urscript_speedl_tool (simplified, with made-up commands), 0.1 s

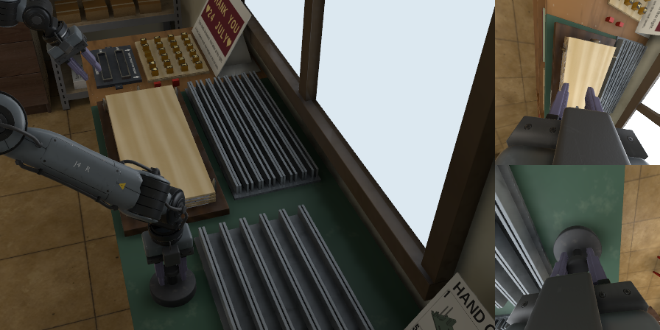R -160 972 812, 0 100 0, -95 0 -30, 36. L -431 822 1405, 46 88 14, 84 -48 27, 34. Base. Camera 1021, 0 64 77, 100 0 0

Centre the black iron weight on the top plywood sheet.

right: speedl(in_tool([0.002, 0.001, -0.113, 0.00, 0.00, 0.00]), a=5)
right: rq_move(255)
left: speedl(in_tool([0.000, 0.000, 0.000, 0.00, 0.00, 0.00]), a=5)
left: rq_move(164)
set_base([0.000, 0.000, 0.00])
